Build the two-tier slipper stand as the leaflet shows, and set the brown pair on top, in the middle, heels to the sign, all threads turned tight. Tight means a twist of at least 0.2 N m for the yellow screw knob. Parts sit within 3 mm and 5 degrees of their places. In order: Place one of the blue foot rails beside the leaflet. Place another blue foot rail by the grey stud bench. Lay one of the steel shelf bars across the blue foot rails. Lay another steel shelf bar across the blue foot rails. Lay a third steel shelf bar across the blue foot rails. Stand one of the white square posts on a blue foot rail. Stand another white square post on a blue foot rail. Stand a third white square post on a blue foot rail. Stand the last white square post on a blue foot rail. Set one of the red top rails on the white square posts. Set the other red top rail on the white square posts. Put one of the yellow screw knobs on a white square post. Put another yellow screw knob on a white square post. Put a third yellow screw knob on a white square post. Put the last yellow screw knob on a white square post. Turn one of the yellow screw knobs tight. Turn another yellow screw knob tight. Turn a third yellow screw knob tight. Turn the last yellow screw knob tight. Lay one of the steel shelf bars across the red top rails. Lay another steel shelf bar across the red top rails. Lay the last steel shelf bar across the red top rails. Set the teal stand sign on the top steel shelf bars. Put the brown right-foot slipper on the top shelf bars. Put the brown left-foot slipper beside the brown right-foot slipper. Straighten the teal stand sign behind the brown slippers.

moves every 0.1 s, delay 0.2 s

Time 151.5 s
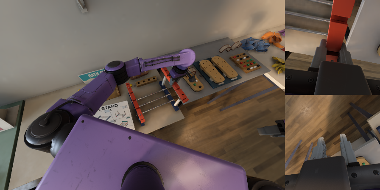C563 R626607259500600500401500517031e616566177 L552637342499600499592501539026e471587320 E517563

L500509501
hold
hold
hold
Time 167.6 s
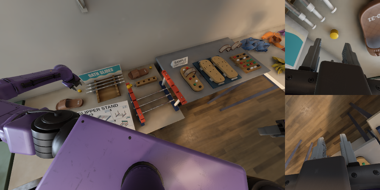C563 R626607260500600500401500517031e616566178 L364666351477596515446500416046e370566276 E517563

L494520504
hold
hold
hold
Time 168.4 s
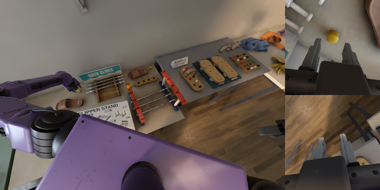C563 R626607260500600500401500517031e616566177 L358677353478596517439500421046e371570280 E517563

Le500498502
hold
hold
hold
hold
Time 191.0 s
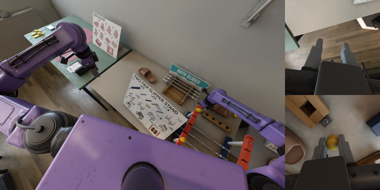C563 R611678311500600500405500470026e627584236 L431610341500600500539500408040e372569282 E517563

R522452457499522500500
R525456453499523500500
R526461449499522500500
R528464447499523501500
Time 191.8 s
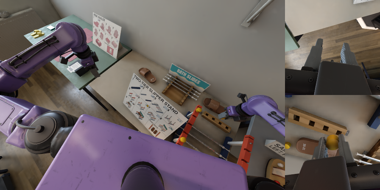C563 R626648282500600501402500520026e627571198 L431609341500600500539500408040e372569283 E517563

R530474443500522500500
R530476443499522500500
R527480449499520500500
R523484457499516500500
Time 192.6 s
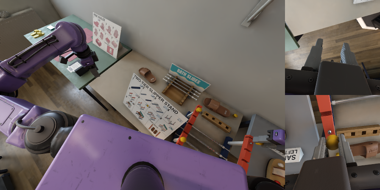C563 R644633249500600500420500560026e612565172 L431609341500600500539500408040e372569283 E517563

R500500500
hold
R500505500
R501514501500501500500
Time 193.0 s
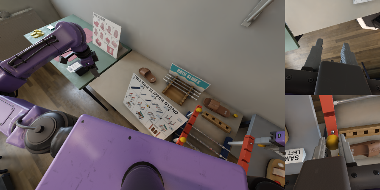C563 R644633249500600500420500561026e612565172 L431609341500600500539500408040e372569283 E517563

R501521502
R501522502
R501519501
R501514500500500500500
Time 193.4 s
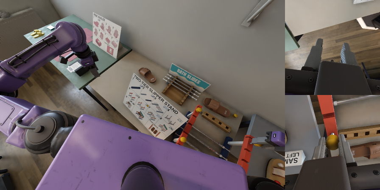C563 R644639249500600500421500561026e613566173 L431609341500600500539500408040e372569283 E517563

R500510500
hold
hold
hold
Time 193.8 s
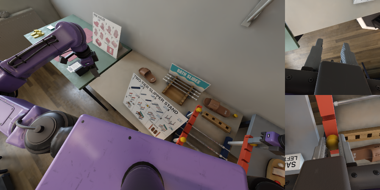C563 R644642250500600500421500561026e614566174 L431609341500600500539500408040e372569283 E517563

R500501500500500500514
hold
hold
hold
R499494500
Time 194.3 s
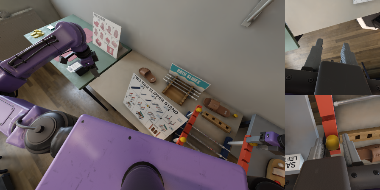C563 R644643249500600500421500561040e614566174 L431609341500600500539500408040e372569283 E517563

R500483500501501500500
R502472505502505499500
R507464513504511497500
R512470525505517495500
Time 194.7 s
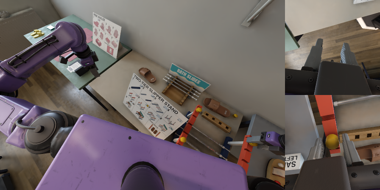C563 R644640249500600500421500562040e613566173 L431609341500600500539500408040e372569283 E517563

R518486537506520493500
R522506544506521492500
R524520546506520492500
R524528544506520492506
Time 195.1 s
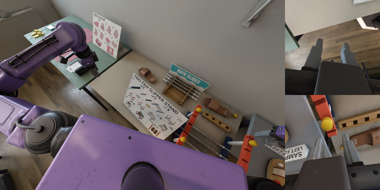C563 R649631259507600506435500576040e618566179 L431609341500600500539500408040e372569283 E517563

R523533541506520491500
R522535539505521490500
R522537537504521490500
R522538536504521490500
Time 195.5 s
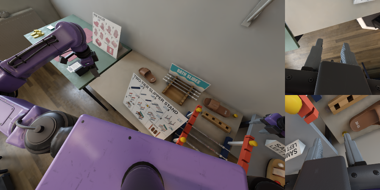C563 R658642275520598509458500591046e624569192 L431609341500600500539500408040e372569283 E517563

R522540534503520490500
R522541533503520489500
R522542530502520489500
R522543528502521489500
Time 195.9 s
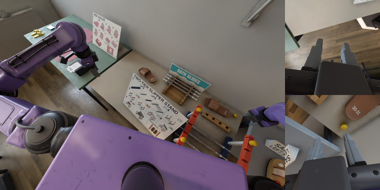C563 R664654285531595506479501598046e629573208 L431609341500600500539500408040e372569283 E517563

R523543525501521489500
R522543520500518490500
R522540512500514492500e492524542
R517531506500509495500e492520528
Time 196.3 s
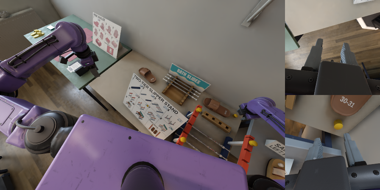C563 R672668295543590498503500600046e630580227 L431609341500600500539500408040e372569283 E517563

R510518501
hold
hold
hold
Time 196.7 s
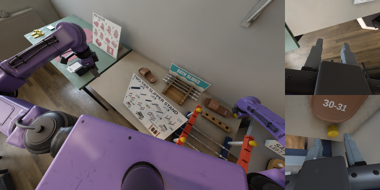C563 R677678297547588493514500599046e627585234 L431609341500600500539500408040e372569282 E517563

hold
R504508500
R508515500
R510520500
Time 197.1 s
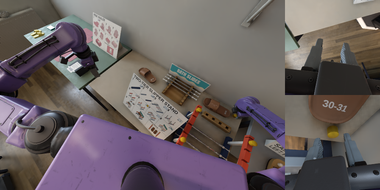C563 R678679297547588494514500599046e628586234 L431609341500600500539500408040e372569283 E517563

R510518499
R506512500
R503505499
hold
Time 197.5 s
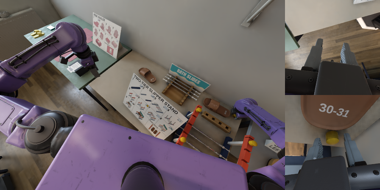C563 R681685297547588493514500599046e626589238 L431609341500600500539500408040e372569282 E517563

hold
hold
hold
R500500500500500500466
hold
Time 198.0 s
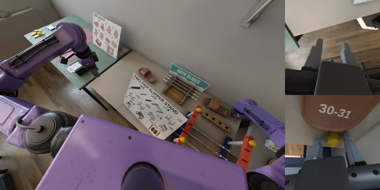C563 R681685297547588493514500599046e626589238 L431609341500600500539500408040e372569283 E517563

R500500500
hold
R499494500
R498485500
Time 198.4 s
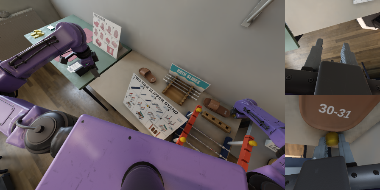C563 R681685297547588493514500599026e626589238 L431609341500600500539500408040e372569283 E517563

R492473498
R481463496
R469458493
R460456492
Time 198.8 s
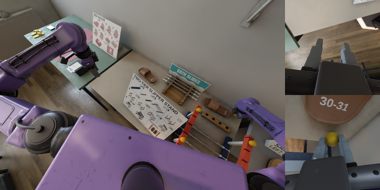C563 R678678297547588494514500599026e628585233 L431609341500600500539500408040e372569282 E517563

R455458490
R452459490
R451461489499501500500
R449462489
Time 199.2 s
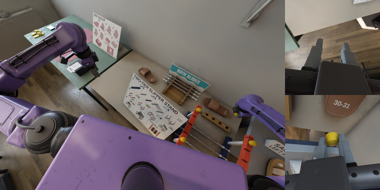C563 R664663294548588494513499599026e630577222 L431609341500600500539500408040e372569283 E517563

R448463489
R448463489
R448464489
R447465489
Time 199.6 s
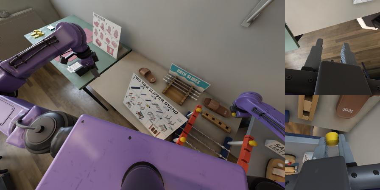C563 R646650290548588494514499599026e630574215 L431609341500600500539500408040e372569283 E517563

R447466489
R447466489
R451468489e499499503
R457473491e501499505
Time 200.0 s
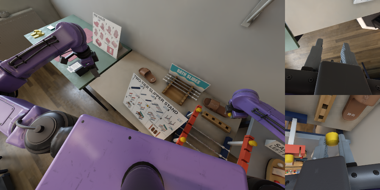C563 R628638287548588494514499599026e630572213 L431609341500600500539500408040e372569283 E517563

R469481493e500500506
hold
hold
R498500500
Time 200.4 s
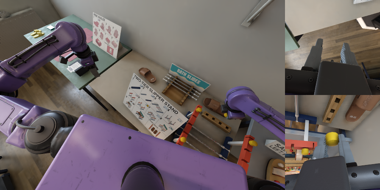C563 R617630284548588494514500599026e630572214 L431609341500600500539500408040e372569283 E517563

R499500500
hold
B500500499
B500500491
B500500475
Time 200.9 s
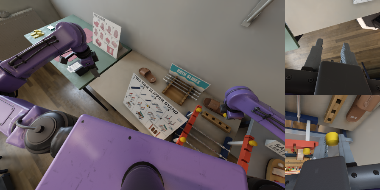C563 R616630284548588493514500599026e630572215 L431609341500600500539500408040e372569283 E517563

R501500499 B500500457
L503499500 B500500443
R502501498 B500500435
B500500433
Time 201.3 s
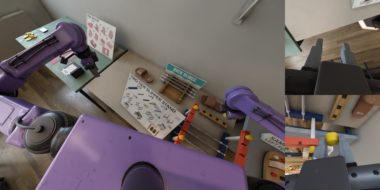C563 R616630284548588493514500599026e631572211 L431609341500600500539500408040e374569285 E517563

L500500500 B500500436
B500500444
B500500456
B500500472
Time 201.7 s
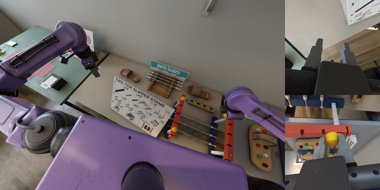C563 R616630284547588493514500599026e630572212 L431609341500600500539500408040e373569285 E517563

R500499501 L499500500 B498500489
R499499502 L498500499 B489500499
B474500501
B461500501
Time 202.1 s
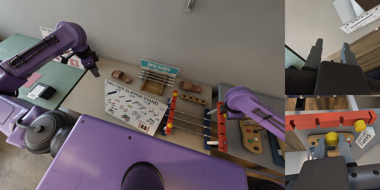C563 R616630284547588493514500599026e629572213 L431609341500600500539500408040e371569281 E517563

L498497493 B457500500
B462500500
B476500500
B492500497
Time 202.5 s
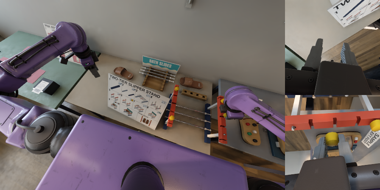C563 R616630285548588493514500599026e630572214 L431609341500600500539500408040e372569282 E517563

B501500489
B502500482
B500500485
hold
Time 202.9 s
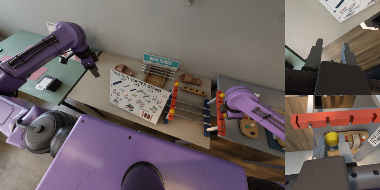C563 R616630284548588493514500599026e630572213 L431610340500600500539500408040e373569282 E517563

hold
hold
hold
hold
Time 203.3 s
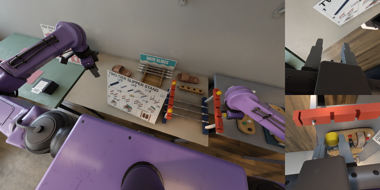C563 R616630285548588494514500599026e630572216 L431609341500600500539500408040e372569284 E517563

hold
hold
hold
hold
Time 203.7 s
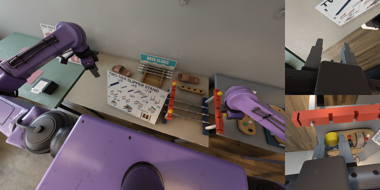C563 R616630284547588493514500599026e630572215 L431609341500600500539500408040e372569283 E517563

hold
hold
hold
R500500497500507500500
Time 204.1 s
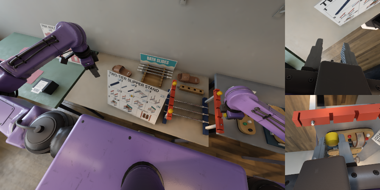C563 R616630284548588493514500599026e630572215 L431609341500600500539500408040e372569282 E517563

R500501496500514500500
R501501495500520500500
R501502494500522500500
R501502493500522500500
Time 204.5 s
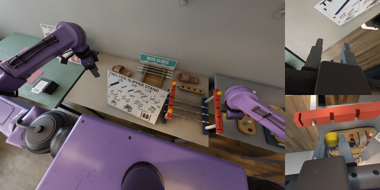C563 R616630283546588487527500596026e631572217 L431609341500600500539500408040e372569283 E517563

R500501493500522500500
R500501493500521500500
R500501494500522500500
R500502495500522500500
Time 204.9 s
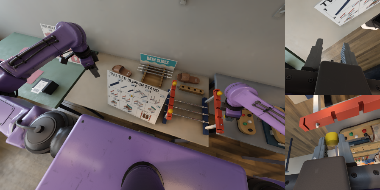C563 R617631281542588477548500588026e630571219 L431609341500600500539500408040e372569283 E517563

R500502495500521500500
R500501496500514500500
hold
hold
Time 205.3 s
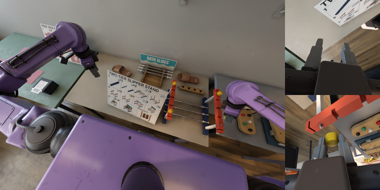C563 R616631279534588467570500571026e631571221 L431609341500600500539500408040e372569283 E517563

hold
hold
R497507490
R494514482
